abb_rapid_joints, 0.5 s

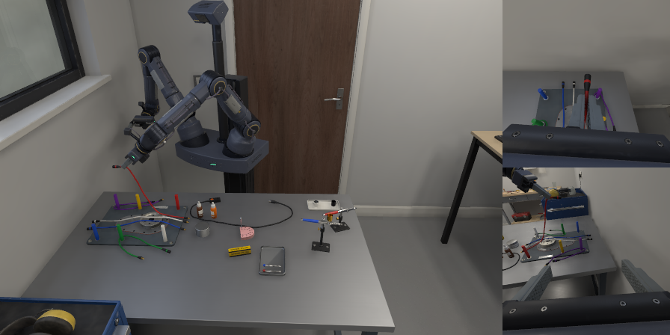R joints 89 11 -7 135 64 80 11, 237 -384 244, 90 30 -33, 32 -95 1, 110. L joints -27 47 -12 79 45 39 95, 587 -99 287, 25 -70 -67, -94 -33 0, 5. Torso joints 582. Base. Camera 1440 993 972, -76 -43 -49, -48 88 -3
T_ROB_R: MoveAbsJ [89.1,11.4,-7.2,135.0,63.8,79.6,10.6], vmax, fine, tool0;
T_ROB_R: g_MoveTo 110.0;
T_ROB_L: MoveAbsJ [-27.0,47.4,-11.5,78.9,45.1,38.8,95.3], vmax, fine, tool0;
T_ROB_L: g_MoveTo 4.8;
Set_torso [581.9];
Set_base [0.0,0.0,0.0];

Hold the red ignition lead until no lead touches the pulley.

T_ROB_R: MoveAbsJ [89.1,11.4,-7.2,135.0,63.9,79.5,10.7], vmax, fine, tool0;
T_ROB_L: MoveAbsJ [-29.6,35.9,-14.7,77.1,39.8,50.5,103.0], vmax, fine, tool0;
T_ROB_L: g_MoveTo 0.0;
Set_base [0.0,-0.1,0.0];
